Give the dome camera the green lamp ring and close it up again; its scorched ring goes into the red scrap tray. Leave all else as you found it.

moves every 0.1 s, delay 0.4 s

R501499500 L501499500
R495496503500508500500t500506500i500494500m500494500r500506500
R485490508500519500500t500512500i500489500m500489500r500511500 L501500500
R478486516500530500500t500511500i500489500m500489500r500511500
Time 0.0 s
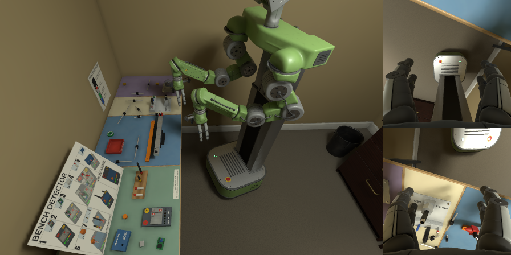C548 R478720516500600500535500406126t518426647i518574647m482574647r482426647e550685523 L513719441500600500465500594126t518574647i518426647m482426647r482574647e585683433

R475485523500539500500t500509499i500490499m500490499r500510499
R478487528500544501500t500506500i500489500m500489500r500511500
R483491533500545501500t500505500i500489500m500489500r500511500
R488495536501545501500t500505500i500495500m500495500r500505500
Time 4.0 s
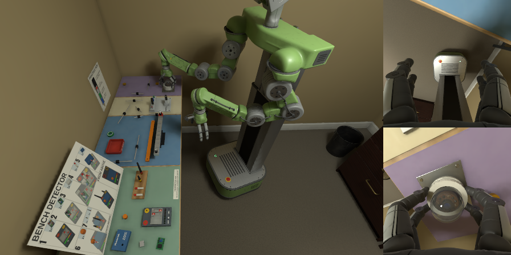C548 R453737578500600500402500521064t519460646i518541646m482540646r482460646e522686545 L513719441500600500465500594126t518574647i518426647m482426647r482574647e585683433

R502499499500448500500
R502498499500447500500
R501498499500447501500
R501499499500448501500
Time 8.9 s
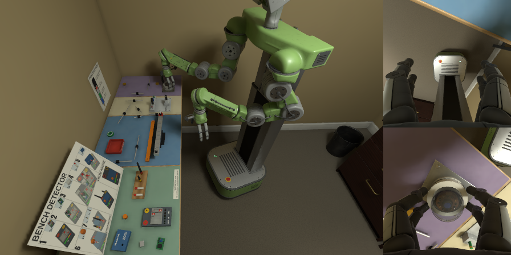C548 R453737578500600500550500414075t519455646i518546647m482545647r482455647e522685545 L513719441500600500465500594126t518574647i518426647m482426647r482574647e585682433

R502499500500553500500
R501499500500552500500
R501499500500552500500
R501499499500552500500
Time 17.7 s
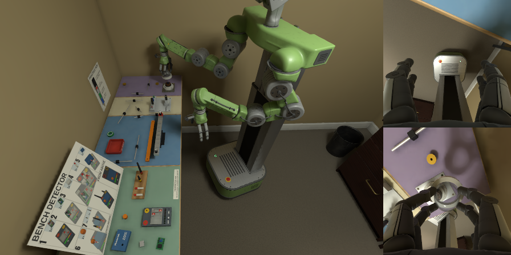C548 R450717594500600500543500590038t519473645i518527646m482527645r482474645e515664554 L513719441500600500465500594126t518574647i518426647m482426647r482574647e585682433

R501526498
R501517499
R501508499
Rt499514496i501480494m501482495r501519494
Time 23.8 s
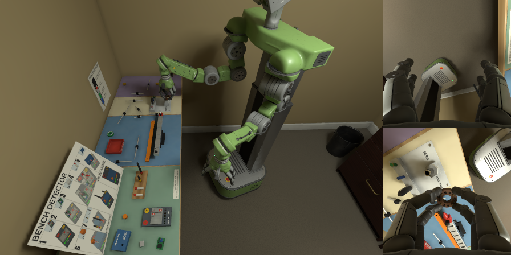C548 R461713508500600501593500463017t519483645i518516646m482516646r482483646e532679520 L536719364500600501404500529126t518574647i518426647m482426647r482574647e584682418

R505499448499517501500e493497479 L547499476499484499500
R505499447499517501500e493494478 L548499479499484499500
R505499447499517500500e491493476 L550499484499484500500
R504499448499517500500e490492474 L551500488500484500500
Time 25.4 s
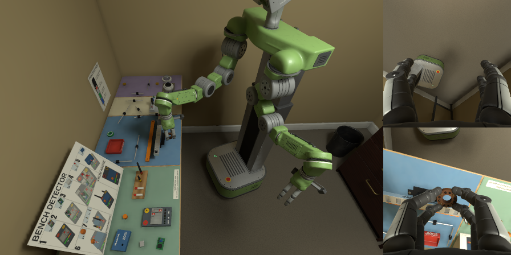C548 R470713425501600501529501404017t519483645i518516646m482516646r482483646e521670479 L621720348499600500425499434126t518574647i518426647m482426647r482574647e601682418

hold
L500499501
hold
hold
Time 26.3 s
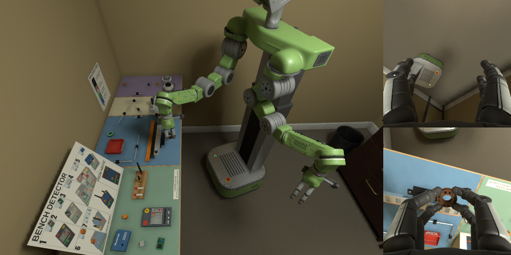C548 R470713426500600500529500404018t519483645i518517646m482517646r482483646e521671480 L632719350500600500433500425126t518574647i518426647m482426647r482574647e604681418

hold
B502500499
B508501497
B516503493
B525504489
B533505486
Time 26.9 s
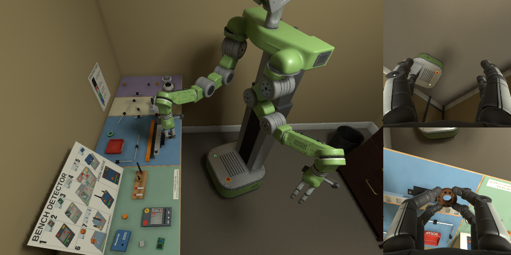C548 R470713426500600500529500404018t519483645i518517646m482517646r482483646e521671480 L632719350500600500433500425126t518574647i518426647m482426647r482574647e604681418

B541507483
L498499501 B547508480
B551508478
B554508477
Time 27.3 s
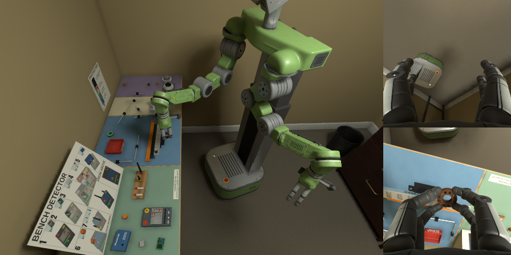C548 R464713426500600500527500404018t519483645i518517646m482517646r482483646e515671478 L625719347500600500432500427126t518574647i518426647m482426647r482574647e597681414

B556508476
B557508476
B557508476
B555508476
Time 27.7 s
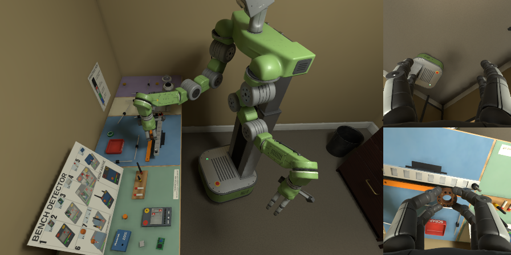C548 R442713424500600500522500402018t519483645i518517646m482517646r482483646e497671474 L598719336500600500428500431126t518574647i518426647m482426647r482574647e575681405

B551508477
B547507480
B542506483
B535506485
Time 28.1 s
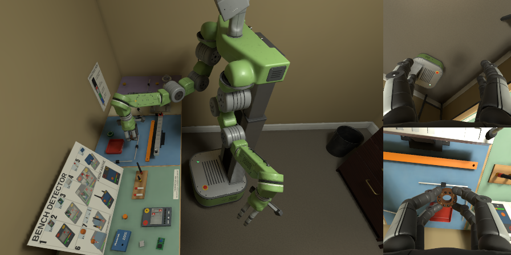C548 R416713424500600500514500401018t519483645i518517646m482517646r482483646e475671470 L565719325500600500423500436126t518574647i518426647m482426647r482574647e547681396

B527505488
B519503492
B511501495
hold
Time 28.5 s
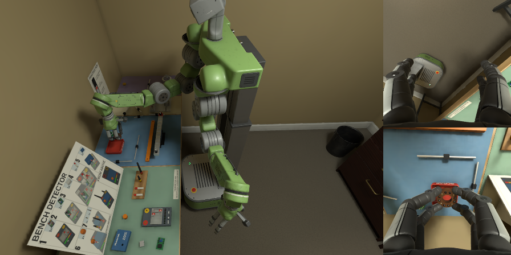C548 R394713426500600500508500400018t519483645i518517646m482517646r482483646e455671468 L536719317500600500419500441126t518574647i518426647m482426647r482574647e523681389

hold
hold
hold
hold
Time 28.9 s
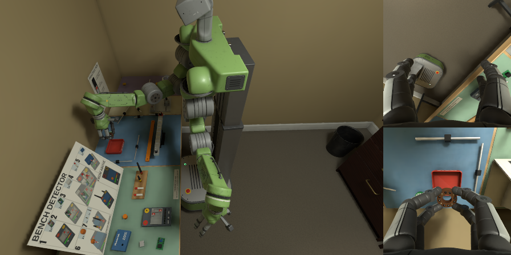C548 R384713427500600500505500400018t519483645i518517646m482517646r482483646e447671467 L523719314500600500418500443126t518574647i518426647m482426647r482574647e512681387

hold
hold
Ri501492498m501491497r501509497
hold
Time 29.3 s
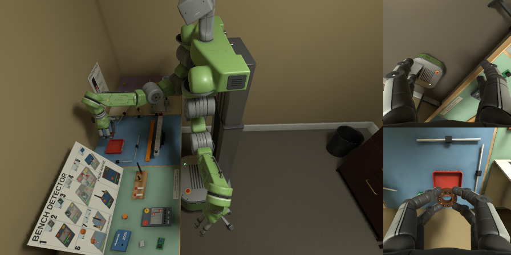C548 R385713427500600500505500400018t519483645i518517646m482517646r482483646e447671467 L524719315500600500418500443126t518574647i518426647m482426647r482574647e512681387

hold
R501514501
R501529501500499500500
R501538501
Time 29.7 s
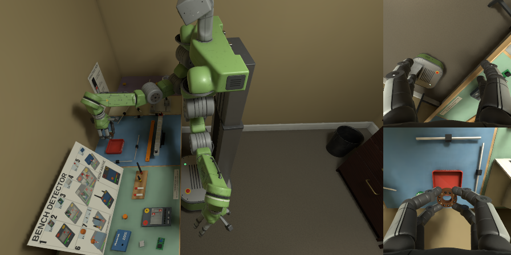C548 R384713427500600500505500400018t519483645i518517646m482517646r482483646e447671467 L524719315500600500417500444126t518574647i518426647m482426647r482574647e512681387

R501540500499499501500
R502539500t499506498i501491497m501490496r501510496
R502533501t499507498i501489496m501488495r501512496
R501524501t499508497i501487495m501486494r501514495
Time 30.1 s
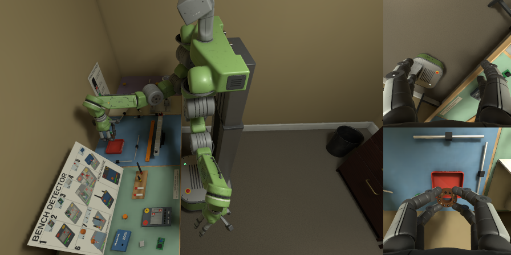C548 R384720427500600501506501400018t519483645i518517646m482517646r482483646e447675467 L524719315500600500417500443126t518574647i518426647m482426647r482574647e512681387

R501515501i501487495m501486494r501514495
R501506501500499500500t499505498i501492498m501491497r501509497
R501501501t499504499i501494499m501493498r501507498
Rt500501499i500498499m500498499r500503499
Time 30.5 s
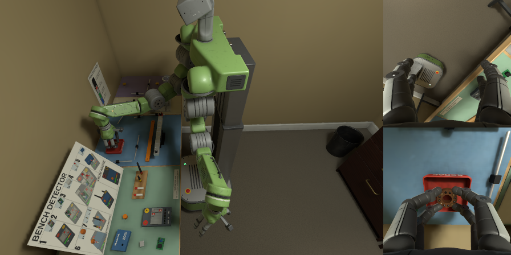C548 R384736427500600500507500400018t519483646i518517646m482517646r482483646e449684468 L524719315500600500417500444126t518574647i518426647m482426647r482574647e512681387

Rt501500500i500500499m500500499r500499500
Rt500499500i500501500m500501500r500499500
Rt500498500i500502500m500501500r500499500
Rt499497500i500502500m500502500r500498500
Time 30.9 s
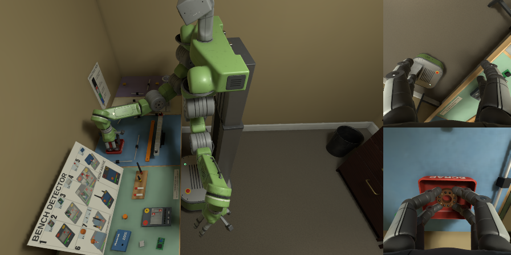C548 R384740427500600500508500400018t519483646i518517647m482517646r482483646e449685468 L524719315500600500417500443126t518574647i518426647m482426647r482574647e512681387

Rt500497500i500503500m500503500r500497500
Ri500503500m500503500
Rt500499500i500503500r500498500
Rt500499500m500502500r500498500
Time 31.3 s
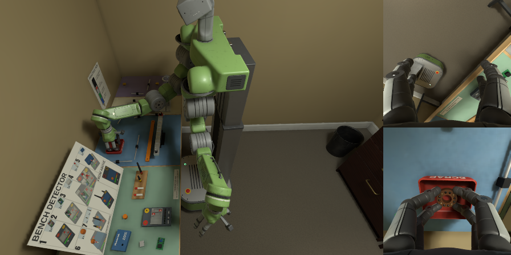C548 R384740427500600500508500400022t519481646i518519646m482518646r482481646e449685468 L524719315500600500417500443126t518574647i518426647m482426647r482574647e512681387

Rt500499500i500502500m500502501
R501497501t500499500
R501485501
R500472503500499500500t500496500i500503500m500504500r500497500
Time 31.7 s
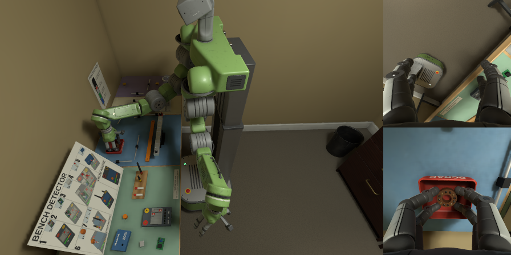C548 R384740427500600500508500400029t519478646i518523646m482522646r482478646e449685468 L524719315500600500417500444126t518574647i518426647m482426647r482574647e512681387

R496465511500497500500i500503500r500496500
R490467521500495500500
R484479533500492500500
R479491542500490500500
R477498546500489500500
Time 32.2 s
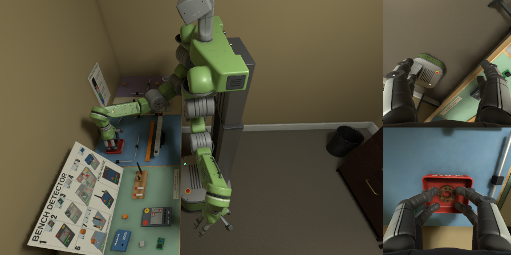C548 R384734427500600500508500400032t519476646i518524646m482524646r482476646e449683468 L524719315500600500417500444126t518574647i518426647m482426647r482574647e512681387

R477501544500489500500
R485510532501492500500
R493516517501496500500
R498511507
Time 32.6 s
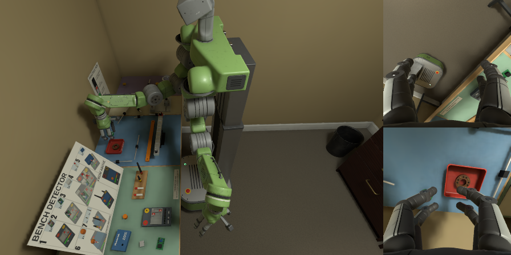C548 R377725440500600500519500402037t519473646i518527647m482527646r482473646e445678474 L524719315500600500417500443126t518574647i518426647m482426647r482574647e512681387

R500503502500500501500
hold
hold
R500510500
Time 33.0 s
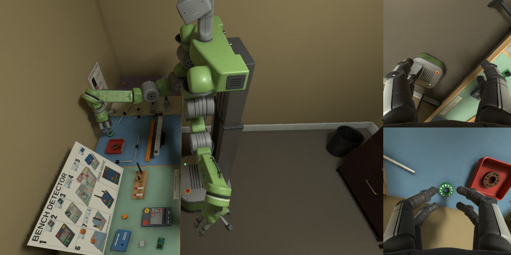C548 R370729453501600500531500405037t519473646i518527647m482527646r482473646e441678479 L524719315500600500417500443126t518574647i518426647m482426647r482574647e512681387

R499520500
R500522500
R500519500
R501515500
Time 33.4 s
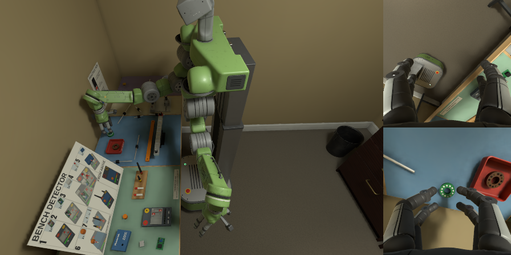C548 R369730454500600500531500405037t519473646i518527647m482527646r482473646e441679479 L524719315500600500417500443126t518574647i518426647m482426647r482574647e512681387

R501510501
R501505501499499500500
Rt500502500i500497500m500498500r500502500
Rt500507500i500492500m500492500r500508500
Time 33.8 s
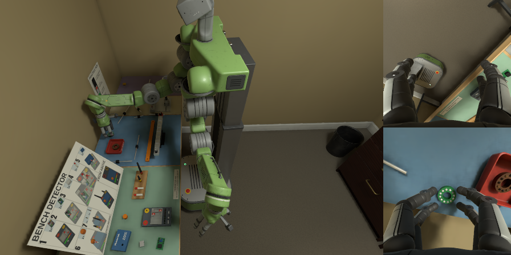C548 R369739453500600500531500405037t519473646i518527647m482527646r482473646e441682479 L524719315500600500417500444126t518574647i518426647m482426647r482574647e512681387

Rt500511500i500488500m500489500r500511500
Rt500511500i500488500m500489500r500511500
Rt499500500i500498500m500499500r500501500
Rt499502498i500494497m500494497r500505497
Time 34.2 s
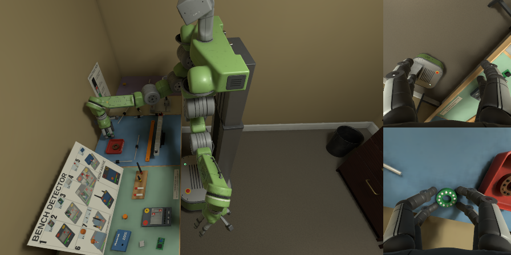C548 R369741453500600500532500405037t519474646i518526646m482527646r482473646e441683479 L524719315500600500417500443126t518574647i518426647m482426647r482574647e512681387

Rt500507496i500488494m500488494r500512495
Rt500509496i500486494m500486494r500514494
Ri500488495r500514495
R501497501i500489496m500489496
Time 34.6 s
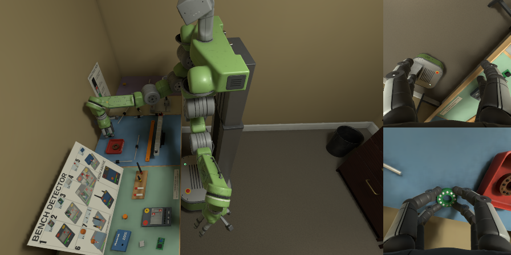C548 R369741453500600499532499405020t519482647i518518647m482519647r482481647e441683479 L524719315500600500417500443126t518574647i518426647m482426647r482574647e512681387

R502484501r500512496
R502470503
R504462508
R509462515500499500500
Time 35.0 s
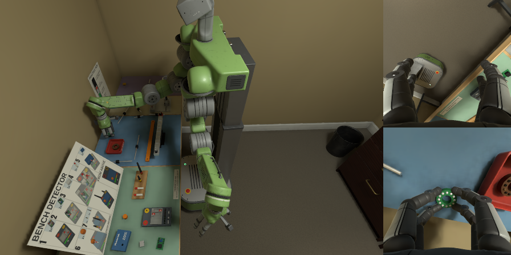C548 R369742453500600500532500405017t519483645i518516645m482516645r482482645e441683479 L524719315500600500417500444126t518574647i518426647m482426647r482574647e512681387

R515468527
R521478539501499499500
R524488546501498499500
R526496548
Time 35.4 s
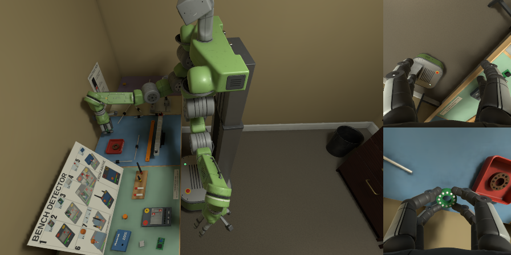C548 R369731455500600499532500405017t519483645i518516645m482516645r482482645e442680480 L524719315500600500417500444126t518574647i518426647m482426647r482574647e512681387

R526500548500499499500
R526501548500499499500
R526501548501498499500
R526500549501498499500
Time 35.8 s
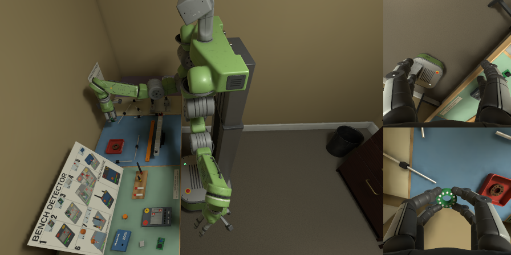C548 R377721470499600500534500406017t519483645i518516645m482516645r482482645e449680488 L524719315500600500417500444126t518574647i518426647m482426647r482574647e512681387

R526500549
R526500548500498499500
R526501548
R526501548501499500500
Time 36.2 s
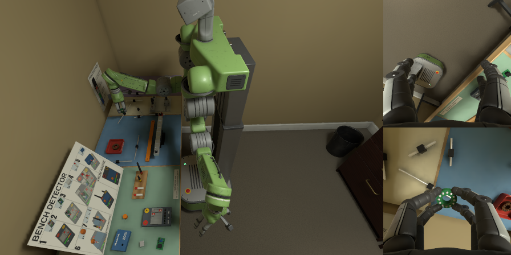C548 R387721490499600499536500407017t519483645i518516645m482516645r482482645e461682497 L524719315500600500417500443126t518574647i518426647m482426647r482574647e512681387

R527500548501498500500
R527500548e514500510
R526500548501499499500e510503510
R526501548501498499500e508502510
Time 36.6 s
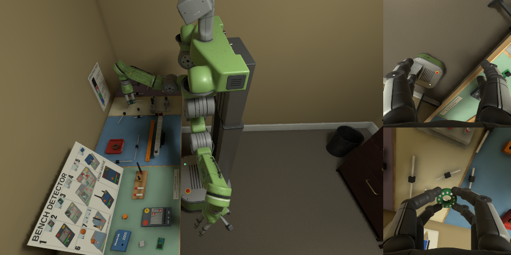C548 R397721511500600499538499408017t519483645i518516645m482516645r482482645e470682503 L524719315500600500417500443126t518574647i518426647m482426647r482574647e512681387

R526500548e507499510
R527500547e506500511
R530500546501499500500e506501511
R532500544501498500500e507500510
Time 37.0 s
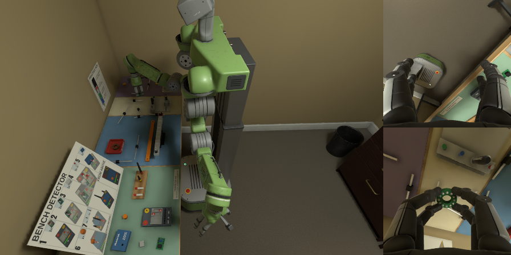C548 R408721532499600499540500408017t519483645i518516645m482516645r482482645e477682508 L524719315500600500417500444126t518574647i518426647m482426647r482574647e512682387

R534500541500498499500e507499510
R536500539500498499500e507500510
R538500537e508500509
R541500533501499500500e510500506
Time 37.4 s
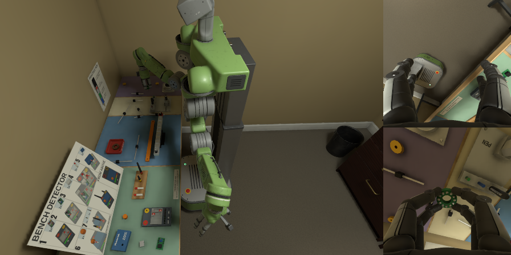C548 R419721553499600499542500409017t519483645i518516645m482516645r482482645e480683513 L524719315500600500417500444126t518574647i518426647m482426647r482574647e512682387

R545500523501498500500e514502500
R547502513e516503493
R535511506e512508492
R519518502e507513494 Le500500500
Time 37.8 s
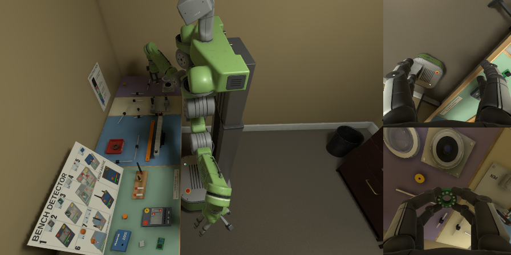C548 R434721571500600499544499410017t519483645i518516645m482516645r482482645e483682517 L524719315500600500417500444126t518574647i518426647m482426647r482574647e512682387

R507514500
R501505500
hold
hold
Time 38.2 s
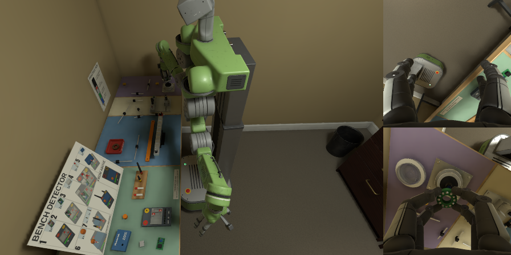C548 R452723578499600499546500411017t519483645i518516645m482516645r482482645e489684516 L524719315500600500417500443126t518574647i518426647m482426647r482574647e512682387

hold
hold
R500500499
hold
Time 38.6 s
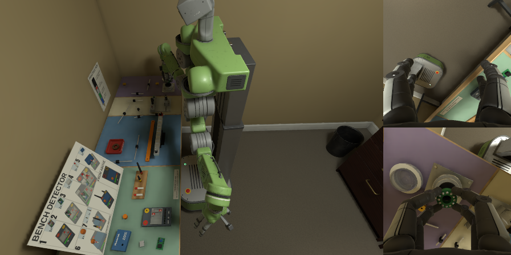C548 R453727578500600500546500411017t519483645i518516645m482516645r482483645e490687515 L524719315500600500417500444126t518574647i518426647m482426647r482574647e512682387

hold
R500500500
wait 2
R500501500
R500503500
R500504499
